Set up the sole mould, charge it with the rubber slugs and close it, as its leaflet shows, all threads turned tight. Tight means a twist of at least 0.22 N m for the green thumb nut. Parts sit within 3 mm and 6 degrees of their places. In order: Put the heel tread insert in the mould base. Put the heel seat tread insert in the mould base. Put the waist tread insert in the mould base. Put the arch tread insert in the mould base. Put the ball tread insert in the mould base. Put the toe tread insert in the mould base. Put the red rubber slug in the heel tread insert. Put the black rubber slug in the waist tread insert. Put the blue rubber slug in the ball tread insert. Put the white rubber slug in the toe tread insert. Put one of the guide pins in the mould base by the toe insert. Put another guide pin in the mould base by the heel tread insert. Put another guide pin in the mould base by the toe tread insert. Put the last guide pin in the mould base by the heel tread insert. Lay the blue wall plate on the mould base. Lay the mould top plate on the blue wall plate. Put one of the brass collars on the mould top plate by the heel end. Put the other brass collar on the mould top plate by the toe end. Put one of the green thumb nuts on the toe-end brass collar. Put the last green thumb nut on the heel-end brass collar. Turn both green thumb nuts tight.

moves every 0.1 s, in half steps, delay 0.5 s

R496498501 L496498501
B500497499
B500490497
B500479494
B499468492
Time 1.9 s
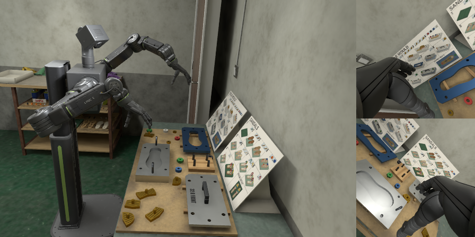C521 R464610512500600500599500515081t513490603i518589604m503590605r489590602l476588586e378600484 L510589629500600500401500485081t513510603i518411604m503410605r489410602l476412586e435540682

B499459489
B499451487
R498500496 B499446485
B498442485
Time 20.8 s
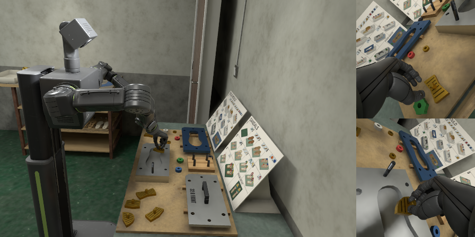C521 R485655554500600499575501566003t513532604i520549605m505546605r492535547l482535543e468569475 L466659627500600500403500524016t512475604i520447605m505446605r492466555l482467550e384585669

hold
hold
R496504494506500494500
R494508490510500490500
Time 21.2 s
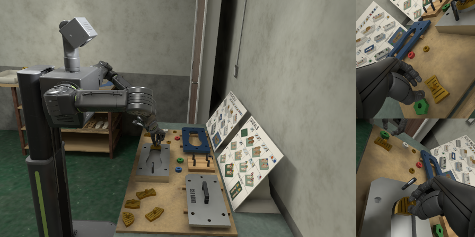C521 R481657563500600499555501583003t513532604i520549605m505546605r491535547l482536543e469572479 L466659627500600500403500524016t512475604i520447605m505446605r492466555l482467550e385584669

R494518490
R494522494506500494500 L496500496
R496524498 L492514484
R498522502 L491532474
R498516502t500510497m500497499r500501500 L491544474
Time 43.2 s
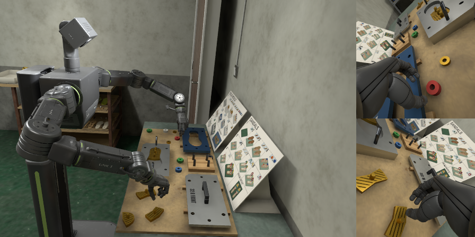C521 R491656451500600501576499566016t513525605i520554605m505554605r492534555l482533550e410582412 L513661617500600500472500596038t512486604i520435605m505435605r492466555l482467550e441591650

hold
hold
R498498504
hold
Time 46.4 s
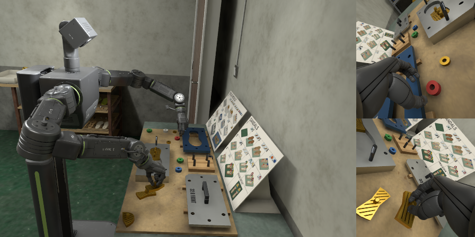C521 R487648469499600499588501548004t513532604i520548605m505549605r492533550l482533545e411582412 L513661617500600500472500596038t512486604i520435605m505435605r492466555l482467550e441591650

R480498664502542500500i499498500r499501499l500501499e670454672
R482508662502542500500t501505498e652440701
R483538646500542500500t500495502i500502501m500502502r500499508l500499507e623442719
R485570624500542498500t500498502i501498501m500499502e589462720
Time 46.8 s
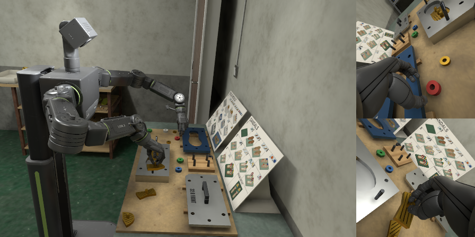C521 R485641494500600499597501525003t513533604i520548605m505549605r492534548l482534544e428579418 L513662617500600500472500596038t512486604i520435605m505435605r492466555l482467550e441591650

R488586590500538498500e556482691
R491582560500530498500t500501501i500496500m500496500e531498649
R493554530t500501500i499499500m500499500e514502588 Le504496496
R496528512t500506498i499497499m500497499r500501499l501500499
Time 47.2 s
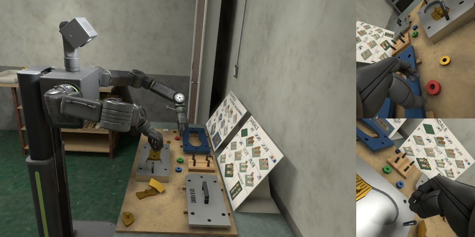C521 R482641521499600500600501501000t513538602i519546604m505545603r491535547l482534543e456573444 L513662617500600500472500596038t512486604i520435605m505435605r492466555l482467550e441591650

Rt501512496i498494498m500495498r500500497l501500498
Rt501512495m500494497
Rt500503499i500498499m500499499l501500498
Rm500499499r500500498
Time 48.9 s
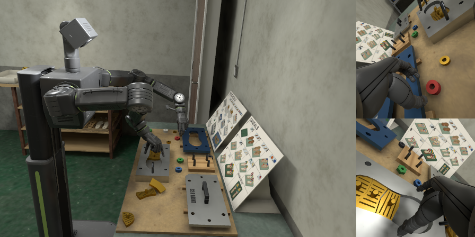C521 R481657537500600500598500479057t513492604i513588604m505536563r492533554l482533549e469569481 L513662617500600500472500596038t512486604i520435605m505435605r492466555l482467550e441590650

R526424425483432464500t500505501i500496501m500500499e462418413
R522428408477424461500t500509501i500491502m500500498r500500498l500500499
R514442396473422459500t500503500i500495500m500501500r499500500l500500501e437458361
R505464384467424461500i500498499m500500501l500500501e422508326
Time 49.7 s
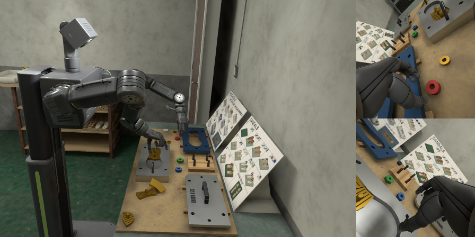C521 R487643523524597494595478523043t513501605i513578606m505536562r492534555l482533549e464556468 L513662617500600500472500596038t512486604i520435605m505435605r492466555l482467550e441590650

R462570419447436461500i500496500e366604407
R455584445449444465500i500496500e407584450 Le500502498
R459582463455454471500t500503500e441564475
R470556479470470481500t499500500i500499500
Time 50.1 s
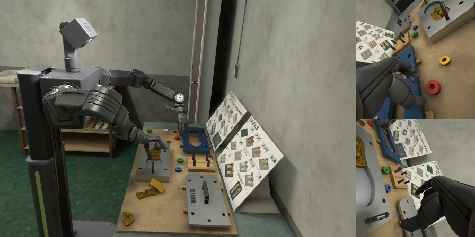C521 R487641504548587490570469564039t513504605i513574606m505537563r492534555l482533550e448562436 L513662617500600500472500596038t512486604i520435605m505435605r492466555l482467550e441590650

R482530490t500505500i500494500m500500499r500500499l500500499
Rt500501500i499500500m501500500r500499500
Rt500503500i500497500m500500499
Rt499500500i500502500m500500501r500500501
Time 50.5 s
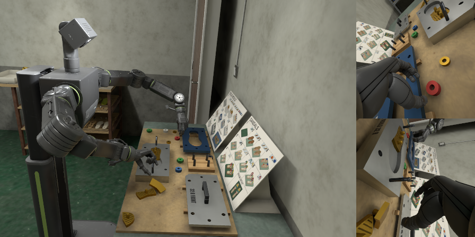C521 R482651491569571488536480591033t513508605i513569605m505537563r492534555l482533550e424580417 L513661617500600500472500596038t512486604i520435605m505435605r492466555l482467550e441590650

R500498500 L498498500
R502506498502500502500t500501500i500501500
R508520498508496504500e500512500
R512532496512496506500t500503500i500497500m500500499e502524504
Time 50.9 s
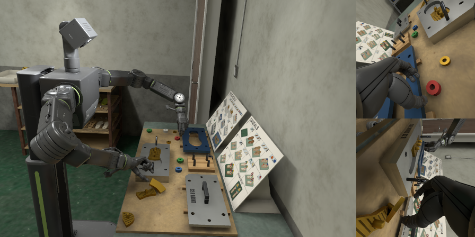C521 R479657489575566489526487596029t513510605i513566605m506537562r492533555l482533550e420585415 L513662617500600500472500596038t512486604i520435605m505435605r492466555l482467550e441590650

R516538496512496506500t500501500i500499500e502530504
R516538498508498506500e508526504
R516534500i500501500e512528508
R514526502t500505500i500495500e514518506
Re510510504
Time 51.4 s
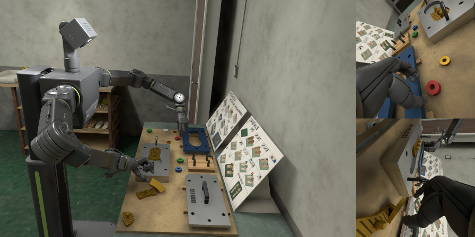C521 R480658489574567491525485596028t512511605i513567605m505537563r492534556l482533550e420586415 L513661617500600500472500596038t512486604i520435605m505435605r492466555l482467550e441590650

Rt500505500i500495500
Rt500499500i500494500
Ri500494500
Rt500505499i500496499r500500499
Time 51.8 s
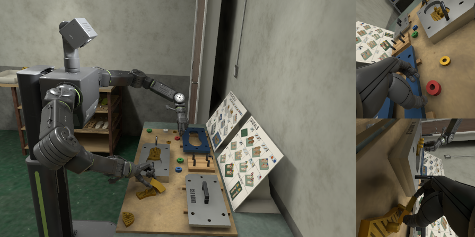C521 R483665488572569495525482595026t512512605i513566606m505537562r492534556l482533550e421590416 L513661617500600500472500596038t512486604i520435605m505435605r492466555l482467550e441590650

Rt501514498i501492498m500500498r500500498l500500499
Rt502520495i502488496m500500497r500500497l501500498
R498492500t502519496i502485496
R498478498i502483495m500500497r500500498l501501498
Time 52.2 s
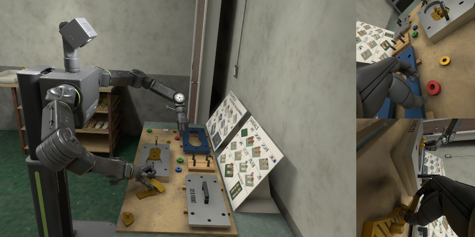C521 R484666489572570495525482595021t513515605i513560606m505536562r492534556l482533550e422592416 L513661617500600500472500596038t512486604i520435605m505435605r492466555l482467550e441590650

R500464492508504506500t501517496m500500497r500500498l500500498
R504458482520512516500t500517496r500500498l500500498
R509460472529520527500m500500497r500500498l500500498
R513466464535524533500
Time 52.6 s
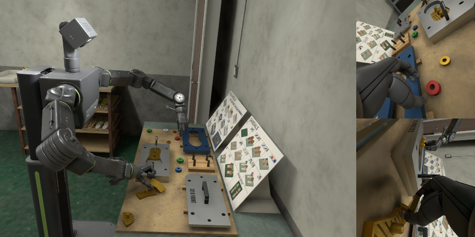C521 R484666489572570495525482595018t513518604i513560605m505537560r492534554l482533548e422592416 L513661617500600500472500596038t512486604i520435605m505435605r492466555l482467550e441590650

R515470462537526537500m500500498r500500498l500501498
R515476462539526537500
R515478462539526537500t499517496m500501498r500500498
R515482460539528537500
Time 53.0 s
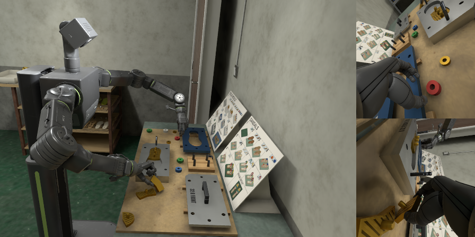C521 R485661487568574497529478593018t514518604i513559605m505537557r492534551l482533546e419589415 L513661617500600500472500596038t512486604i520435605m505435605r492466555l482467550e441590650

R515484460539528537500
R515488460539528537500r499501499l500501499
R515492460539528537500
R515494460539526537500
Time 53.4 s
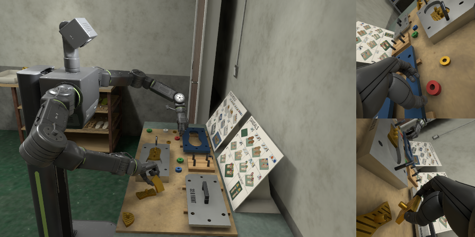C521 R487657481551586505548467581018t513518604i513559605m505537554r492534549l482534544e413587413 L513661617500600500472500596038t512486604i520435605m505435605r492466555l482467550e441590650

R513498460539528537500
R513500460539526537500t502517496r500501499
R513502460539528539500e512492504
R513502460539526539500e512498504
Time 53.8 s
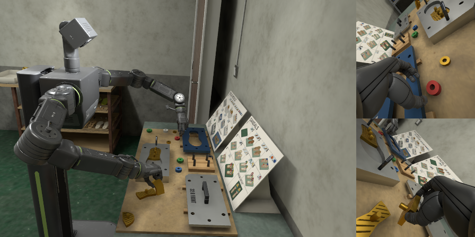C521 R489655475533592519567463564018t512518604i513559605m505538553r492534548l482535543e410585412 L513661617500600500472500596038t512486604i520435605m505435605r492466555l482467550e441590650

R513504460537528539500e510504504
R513504460537526537500e510508502 Le500504498
R513504460537528537500e512512506
R511504460539528537500e512512504
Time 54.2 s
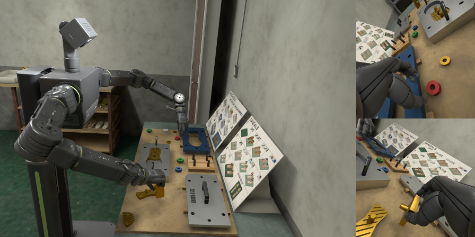C521 R491656469517592536583467544018t512518604i513559605m505538553r491535547l482535543e410582412 L513661617500600500472500596038t512486604i520435605m505435605r492466555l482467550e441590650

R511504460539528537500e512512504
R511504460539528537500e516516506
R509504466533522531500e514512504
R504500478520514520500
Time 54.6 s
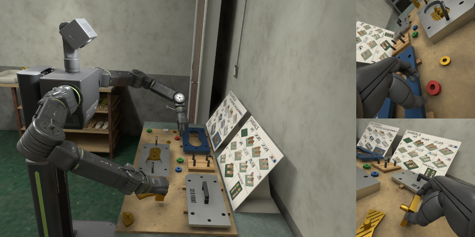C521 R493656463505584554595479525018t512518604i513559605m505538553r491535547l482535543e412582412 L513661617500600500472500596038t512486604i520435605m505435605r492466555l482467550e441591650

hold
R498496498502502502500
R498498502
R498498502
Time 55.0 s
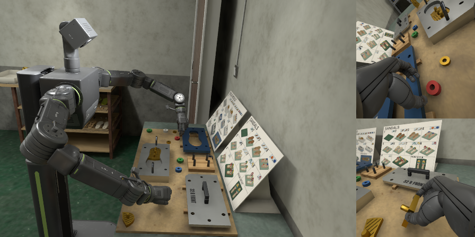C521 R495657457498570572600497506018t511518604i512559605m505538553r491535547l482535543e413584413 L513661617500600500472500596038t512486604i520435605m505435605r492466555l482467550e441591650

hold
R498498500500502500500
R498498502496510500500
R498498504492522502500
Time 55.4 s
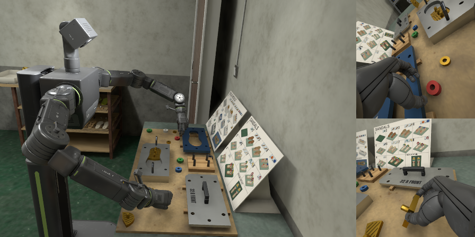C521 R496657455497565576600503502018t511518604i512559605m505538553r491535547l482535543e414585413 L513661617500600500472500596038t512486604i520435605m505435605r492466555l482467550e441591650

R500496506488530502500t504517496r500501500
R500496506490536502500
R500496506494536500500
R500498506498538498500
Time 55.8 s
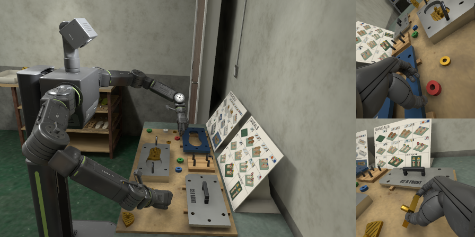C521 R496657455497565576600503502018t511518604i512559605m505538553r491535547l482535543e414585413 L513661617500600500472500596038t512486604i520435605m505435605r492466555l482467550e441591650

R500500506502536498500
R498502506506534498500
R498506504506524498500
R496510500504514498500
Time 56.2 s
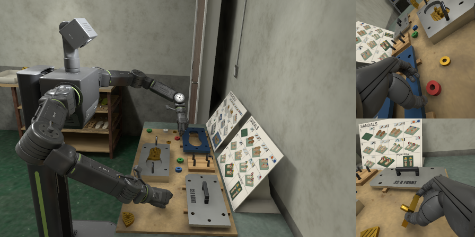C521 R496657456509569572599503485018t512518604i512559605m505538553r492536547l482535543e411584412 L513661617500600500472500596038t512486604i520435605m505435605r492466555l482467550e441591650

R496510492
R492510486
R488512478498500500500
R487514476496500500500
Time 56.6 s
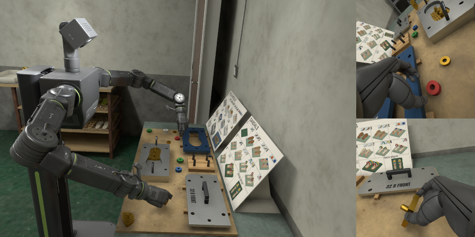C521 R497658457523568569594503465018t513518604i512559605m505538553r492536547l482535543e407586412 L513661617500600500472500596038t512486604i520435605m505435605r492466555l482467550e441591650

R487516476494500502500
R487518476492500504500
R488520478486500506500
R490522482482500508500t500518496
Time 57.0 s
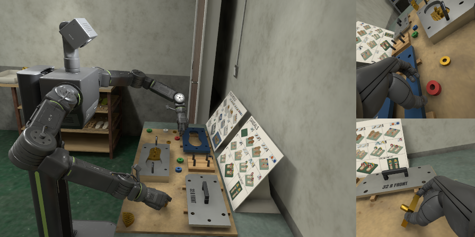C521 R497660455527568569592503461018t513518604i512559605m505538553r492536547l482535543e406589412 L513661617500600500472500596038t512486604i520435605m505435605r492466555l482467550e441591650

R492522486476500509500
R492526488472500513500
R492526492470500513500e516496504
R492524494472500513500e518504504
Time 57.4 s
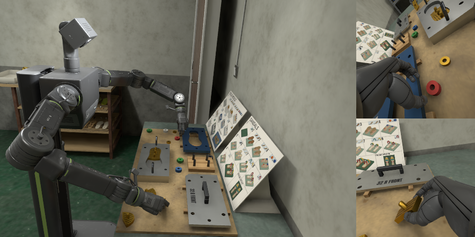C521 R495662451526570566592503461018t513518604i513559605m505538553r492536547l482535543e404589411 L513661617500600500472500596038t512486604i520435605m505435605r492466555l482467550e441591650

R494520498476500511500
R496516500480500510500t502514497i502487497
R496510502486500506500t501505499i501495499
Rt500499500i500501500
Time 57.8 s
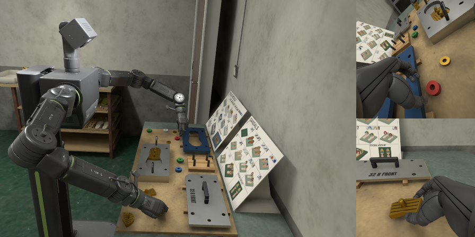C521 R494667448522579557592502461018t512518604i513559605m505538553r492536547l482535543e406587411 L513661617500600500472500596038t512486604i520435605m505435605r492466555l482467550e441591650

Rt500499500
Rt500498500i500502500
R498498500t500498500i500502500
Rt500495500i500505500m500500501r500500501l500500501
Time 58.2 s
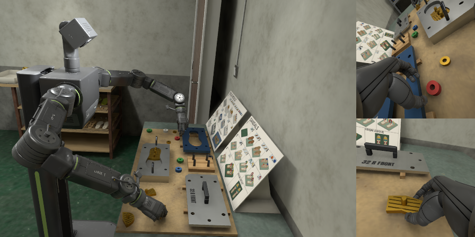C521 R493670447517588545592503460018t512518605i513559605m505538553r492536547l482535543e408587412 L513661617500600500472500596038t512486604i520435605m505435605r492466555l482467550e441591650

Rt501495500i500505500m500499505r500498503l500498502
Rt501497500i500504500m500498506r500498505l500498505
Rm500499506r500499503l500499503
R498496500m500500505r500500502
R500484502494500502500r500500502l500500501
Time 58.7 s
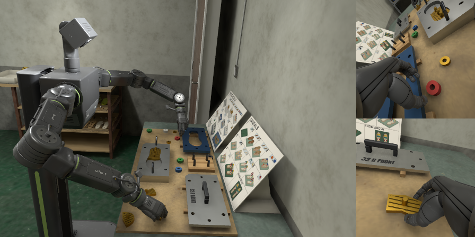C521 R493671447516589543592503460023t511515605i513563605m505538553r492536547l482535543e409587412 L513661617500600500472500596038t512486604i520435605m505435605r492466555l482467550e441591650

R500466502486498506500
R502454508472486507500
R502450512462472509500m500500501r500500502l501500501
R504456516454460509500l501500501
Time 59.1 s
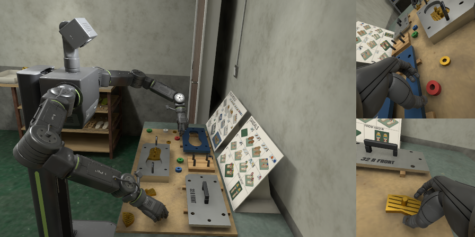C521 R493671447516589543592503460028t512511605i513567605m505536559r492534551l482533547e409587412 L513661617500600500472500596038t512486604i520435605m505435605r492466555l482467550e441591650

R504462518452452509500r500500502l501500501
R504468518452448509500l500500501
R504472516454448509500l500500501
R502480512468462507500
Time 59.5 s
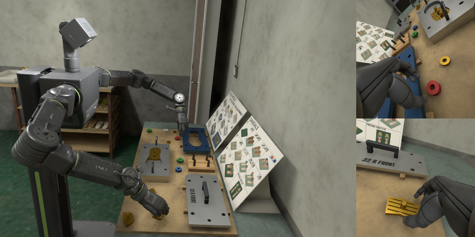C521 R493666447512593535593502463028t512511605i513567605m505536562r492534553l481533548e408586412 L513661617500600500472500596038t512486604i520435605m505435605r492466555l482467550e441591650

R500488508482478504500
Rl500500501
hold
hold
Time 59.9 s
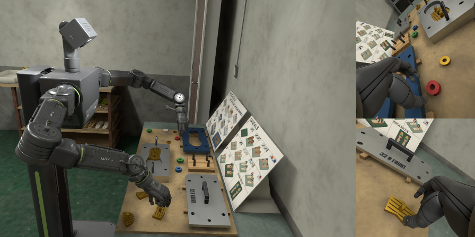C521 R494660449501599510599500489028t512511605i513567605m505536563r492534555l482533549e410585412 L513661617500600500472500596038t512486604i520435605m505435605r492466555l482467550e441591650

hold
hold
hold
R498500498
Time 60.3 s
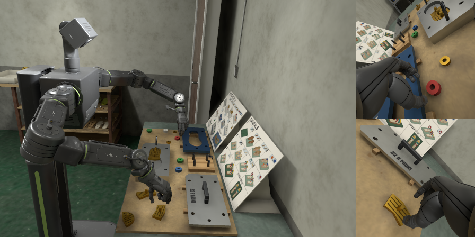C521 R494658450498600499600502502028t512511605i513567605m505536563r492534555l482533550e412584413 L513661617500600500472500596038t512486604i520435605m505435605r492466555l482467550e441591650

hold
hold
R498498500
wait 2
Ri500501500
Rt500496501i501506501m499501508
Rt500488501i504514501m499509526
Rt500482499i505516500m499534539
Rt501483498i505515498m500545534
Ri504509498m501543517
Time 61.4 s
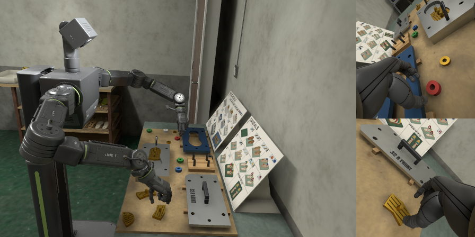C521 R494658449498600499600502502028t512511605i513567605m505536563r492534555l482533550e412584413 L513661617500600500472500596038t512486604i520435605m505435605r492466555l482467550e441591650

Rm501526503
Rm501512499
Rt500499500
R500498500500488500500t499504501i500495501m500494500
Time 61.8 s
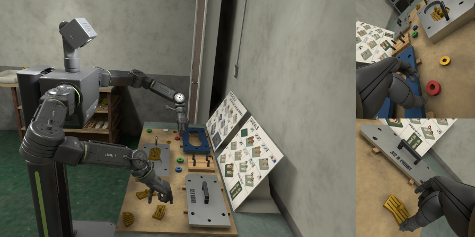C521 R494658449498600499600502502058t512497605i517582606m504553597r492534555l482533550e412584413 L513661617500600500472500596038t512486604i520435605m505435605r492466555l482467550e441591650

R502496500500464500500t500510501i500490501m500488500
R504494498500440500500t500513501i500488500m500487500
R506496498500426500500i500489500m500488500
R508498498500420500500i500489500m500488500
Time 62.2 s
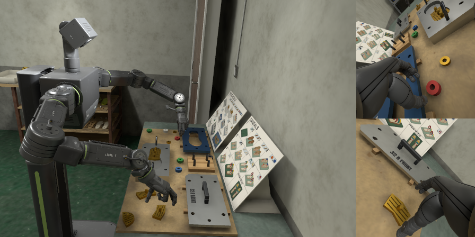C521 R494658449498600499600502502081t513490603i520589604m505589605r492534555l482533550e412584413 L513661617500600500472500596038t512486604i520435605m505435605r492466555l482467550e441591650

R510502498500418498500t500503499i500487500m500488500
R508504498500416498500t500503498i500488500m500488500
R506506502502416498500t500508499i500488500m500488500
R504504502502428498500t500511500i500489500m500490500
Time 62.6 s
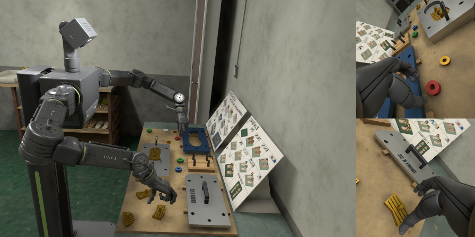C521 R495658449498600499597503523066t513499604i520577605m505577605r492534555l482533550e412584412 L513661617500600500472500596038t512486604i520435605m505435605r492466555l482467550e441591650

R502502504502454498500t500512500i500495500m500495500
R500500504502478498500t500511500i500496500m500497500
Rt500511500m500498500
Rt500502499i500496499m500497499
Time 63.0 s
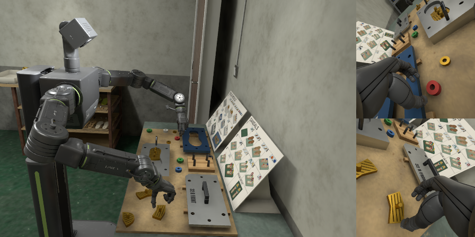C521 R496659449498600497577503564045t513505605i520563605m505562605r492534555l482533550e415584413 L513661617500600500472500596038t512486604i520435605m505435605r492466555l482467550e441591650

Rt500501500i500499500m500499500
R496500500t500501500
R488514506t500507499i500498499m500498499r500500499l501500499
R478530514t500501500i500501500m500501500r500499500l501500500e502500500
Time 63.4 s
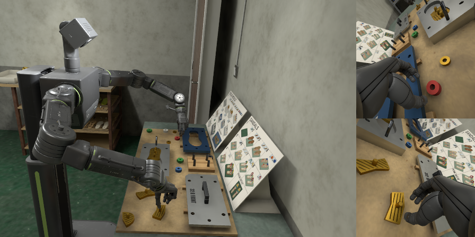C521 R497659449500600498558502582024t513519605i520555606m505555605r492534555l482533550e419585415 L513661617500600500472500596038t512486604i520435605m505435605r492466555l482467550e441591650

R478544516t500501500i500499500m500499500
R484548512t500504499i500498500m500498500r500500499l500500499
R490536506t500503500i500497500m500497500r500501500l500499500
R496520502t500503500i500496500m500496500
Rt500502501i500496501m500496501r500500501l500500501
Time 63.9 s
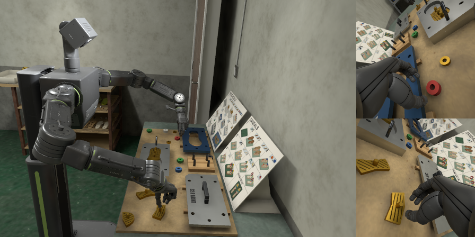C521 R497660449500600498558501582017t513523604i520553605m505553605r492534555l482533550e419585415 L513661617500600500472500596038t512486604i520435605m505435605r492466555l482467550e441591650

Rt500503500i500496500m500496500
Rt500503500i500500499m500501500
Rt499504500i500501499
Rt500502499i500497499m500498499
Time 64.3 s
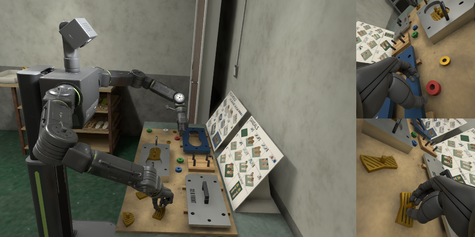C521 R494667451500600498558501582012t513527604i520551605m505551605r492534555l482533549e420586415 L513661617500600500472500596038t512486604i520435605m505435605r492466555l482467550e441591650

Rt500505498i499494499m500494498r500500499l500500499
Rt501509497i498491498m500492497r500500497l500500498
R498496502t501510497l501500498
R496478510500504500500i499494498l501500498
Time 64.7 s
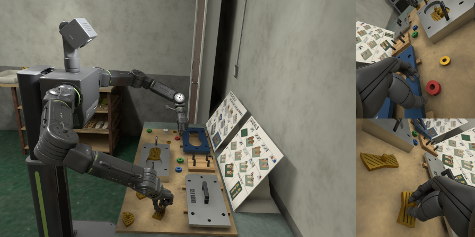C521 R494668451500600498558501582007t513529604i520548606m505549606r492534556l482533550e420587415 L513661617500600500472500596038t512486604i520435605m505435605r492466555l482467550e441591650

R494456522500510500500t501511496m499495498r500500498l501500498
R491428550498526500500r500500498
R486408580498540500500r500500498l500500498
R482396608500552500500
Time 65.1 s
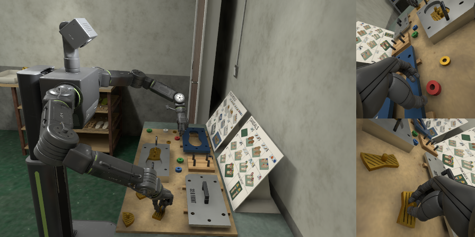C521 R494668451500600498558501582005t513529604i520547605m506547605r492534554l482533549e420587415 L513661617500600500472500596038t512486604i520435605m505435605r492466555l482467550e441591650

R479396622500558500500r500500498l500500498
R479410632502562498500
R479428640502564498500
R479450648502564498500r500501498l500501498e605482546
